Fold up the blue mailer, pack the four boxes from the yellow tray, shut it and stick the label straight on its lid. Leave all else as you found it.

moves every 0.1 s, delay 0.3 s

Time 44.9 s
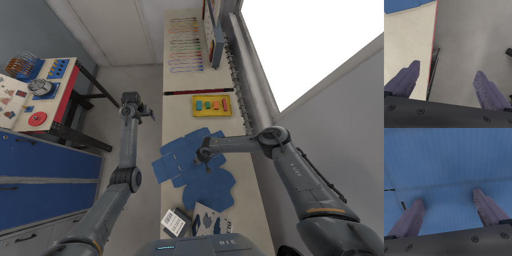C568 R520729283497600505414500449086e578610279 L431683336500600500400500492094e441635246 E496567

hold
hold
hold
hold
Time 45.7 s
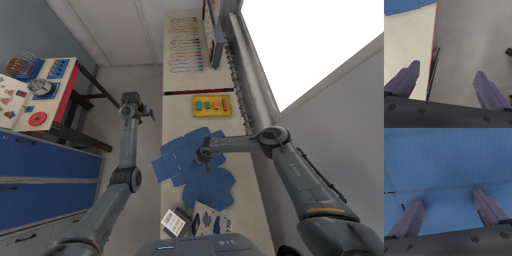C568 R520729283497600505414500449086e578610279 L431683336500600500400500492094e441635246 E496567

hold
hold
hold
hold
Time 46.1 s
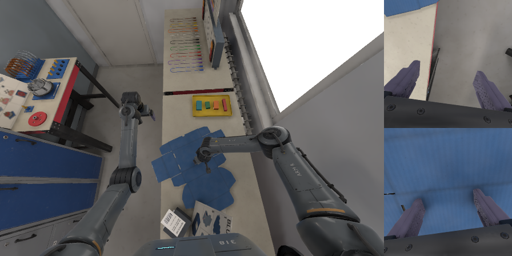C568 R520729283497600505414500449086e578610279 L431683336500600500400500492094e441635246 E496567

hold
hold
hold
hold
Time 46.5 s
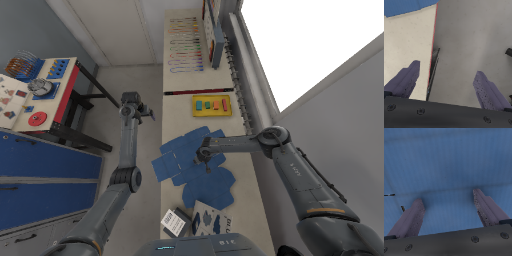C568 R520729283497600505414500449086e578610279 L431683336500600500400500492094e441635246 E496567

hold
hold
hold
hold
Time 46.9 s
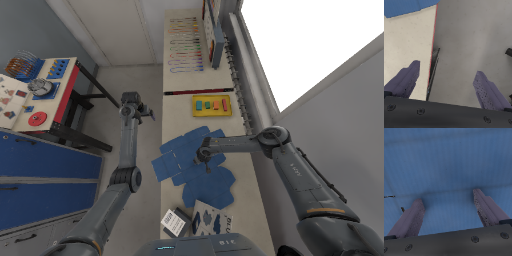C568 R520729283497600505414500448086e578610279 L431683336500600500400500492094e441635246 E496567

hold
hold
hold
hold
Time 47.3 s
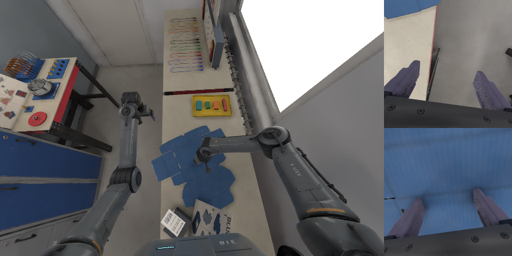C568 R520729283497600505414500449086e578610279 L431683336500600500400500492094e441635246 E496567

hold
hold
hold
hold
